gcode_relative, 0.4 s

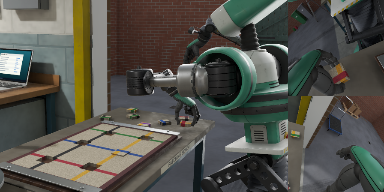R 522 -343 1076, 2 -1 -100, 95 -33 2, 96, tips 15 -12 123, 21 106 124, 4 106 125, -13 107 122, -28 104 102. L 375 -86 842, -1 -1 -100, 89 45 -1, 47, tips 15 -14 124, 24 -76 126, 7 -76 126, -10 -41 64, -21 -39 58. Base. Camera -411 1124 1248, 64 -74 -20, -76 -65 2

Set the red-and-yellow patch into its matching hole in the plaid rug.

T2 G91 G1 X-0.2 Y0.3 Z2.2 A0.0 B0.0 C0.0 S44.9
